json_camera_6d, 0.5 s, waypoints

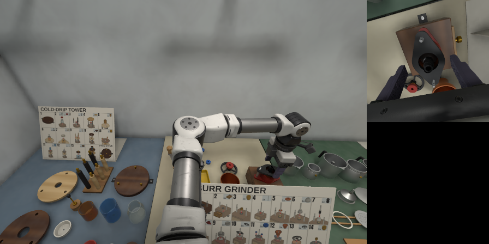R 368 186 660, 0 79 61, -5 61 -79, 76. Base. Camera 1476, 0 -80 -60
{"arm": {"position": [0.368, 0.186, 0.660], "rotation": [0.999, 0.031, -0.037, -0.049, 0.608, -0.793], "gripper": 0.076}, "base": [0.000, 0.000, 0.000]}

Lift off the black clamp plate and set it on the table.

{"arm": {"position": [0.369, 0.199, 0.669], "rotation": [0.999, 0.026, -0.030, -0.040, 0.608, -0.793], "gripper": 0.036}, "base": [0.000, 0.000, 0.000]}
